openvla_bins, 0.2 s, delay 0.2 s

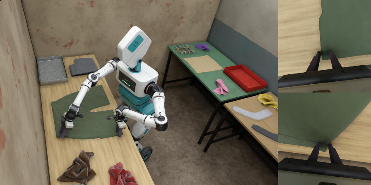R -577 312 1556, -49 75 45, 38 64 -66, 36. L -159 316 1627, -12 75 66, -39 -64 66, 38. Base. Camera 2134, 11 -75 -66

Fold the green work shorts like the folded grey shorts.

127 128 129 127 128 128 56 128 128 129 128 129 127 56 128 128 128
